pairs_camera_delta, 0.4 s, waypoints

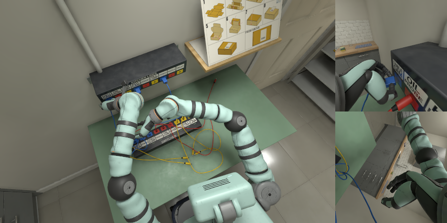R -151 80 740, -82 6 57, -24 86 -44, 23, tips 12 21 105, 18 57 105, 3 57 105. L -266 -42 779, -22 -17 96, 93 -34 15, 7, tips 10 -27 90, 15 -54 94, 5 -38 53. Base. Camera 1806, -3 -47 -88

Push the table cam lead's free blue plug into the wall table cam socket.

R: position x=+2 y=-2 z=+2 rotation rx=-0.1 ry=+0.0 rz=+0.6 grip=+1 thumb thumb_x=+0 thumb_y=+0 thumb_z=+0 index index_x=+0 index_y=+1 index_z=+0 middle middle_x=+0 middle_y=+0 middle_z=+0 | L: position x=+0 y=-8 z=+7 rotation rx=-0.2 ry=-0.1 rz=+0.4 grip=-7 thumb thumb_x=+8 thumb_y=-22 thumb_z=-15 index index_x=+6 index_y=+29 index_z=-23 middle middle_x=+0 middle_y=+0 middle_z=+0 | base forward=+0 left=+0 turn_left=+0.0
